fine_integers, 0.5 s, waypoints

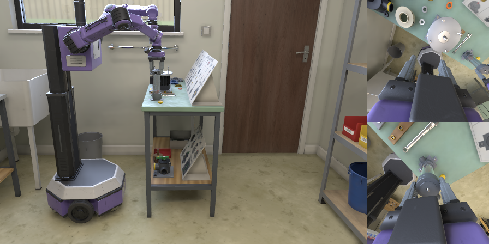R 498 -48 962, 0 0 -100, 88 -47 0, 57. L 470 299 1117, 0 0 -100, 31 -95 0, 60. Base. Camera 510 -1913 1248, 8 95 -32, 100 -8 2
49786,-4780,96233,26950,16081,-21,5729,47002,29949,111743,-31014,-4922,30,6000,0,0,0

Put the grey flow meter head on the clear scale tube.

49808,-4763,95516,26952,16085,-33,4727,46999,29958,111723,-31015,-4921,32,6000,-16,1,1
